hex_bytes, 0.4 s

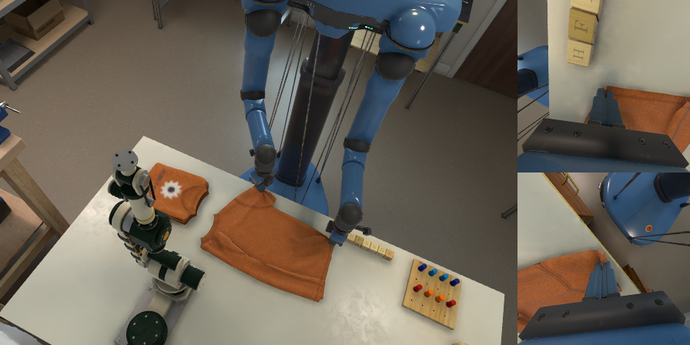R 130 1296 756, 2 100 -2, 79 0 62, 3. L 399 1295 541, 0 100 0, -36 0 -93, 3. Base. Camera 2103, 8 84 54, 100 -9 0

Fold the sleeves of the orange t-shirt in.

8C69267F57FE7D17FAFAE7E769E7FA800800800FC8800800800
